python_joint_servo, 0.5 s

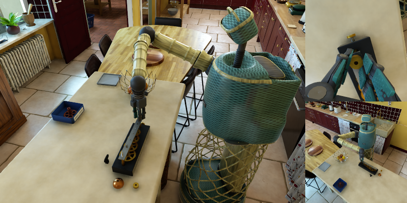R joints 112 26 76 114 106 78 -130, 607 51 146, 1 1 -100, -56 83 0, 25. Torso joints 643. Base. Camera 615 1070 1037, -7 -79 -61, -100 9 0
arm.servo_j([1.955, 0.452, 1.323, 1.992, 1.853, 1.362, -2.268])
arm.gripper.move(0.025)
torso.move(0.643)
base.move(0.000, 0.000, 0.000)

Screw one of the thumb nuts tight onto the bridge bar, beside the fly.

arm.servo_j([2.040, 0.424, 1.229, 1.986, 1.915, 1.286, -1.266])
arm.gripper.move(0.015)
torso.move(0.641)
